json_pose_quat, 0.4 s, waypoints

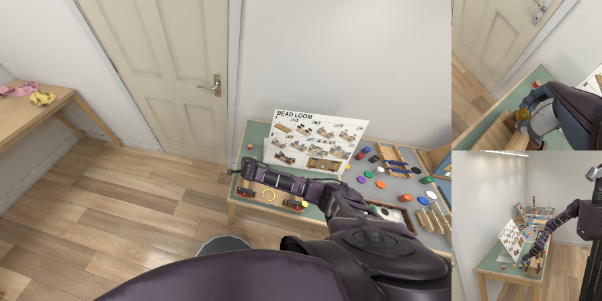R 455 -148 85, 0 1 -100, 97 -26 0, 18, tips 13 24 104, 21 54 106, 5 55 105, -8 34 48, -18 34 44. Base. Head -8 55. Camera 122 -12 748, 57 -8 -82, -14 -99 0
{"arm": {"position": [0.455, -0.148, 0.085], "rotation": [0.005, -0.793, -0.609, -0.003], "gripper": 0.018, "thumb": [0.013, 0.024, 0.104], "index": [0.021, 0.054, 0.106], "middle": [0.005, 0.055, 0.105], "ring": [-0.008, 0.034, 0.048], "little": [-0.018, 0.034, 0.044]}, "base": [0.000, 0.000, 0.000], "head": [-0.141, 0.959]}

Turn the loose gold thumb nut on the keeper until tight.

{"arm": {"position": [0.454, -0.148, 0.086], "rotation": [0.005, -0.813, -0.582, 0.002], "gripper": 0.003, "thumb": [0.016, 0.039, 0.100], "index": [0.019, 0.045, 0.103], "middle": [0.005, 0.049, 0.102], "ring": [-0.009, 0.035, 0.047], "little": [-0.018, 0.034, 0.043]}, "head": [-0.143, 0.958]}
